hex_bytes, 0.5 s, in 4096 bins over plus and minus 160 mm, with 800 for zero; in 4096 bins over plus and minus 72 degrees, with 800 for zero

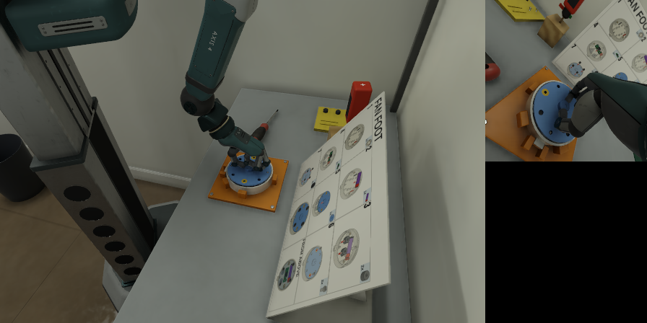R -15 588 544, -3 100 -5, 96 2 -28, 9, tips 18 30 107, 18 63 108, 6 45 63. Base. Camera 632, -4 71 70, 100 5 0

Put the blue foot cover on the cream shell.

803808817800800800D887FF79681D7F786581B800800800800800800
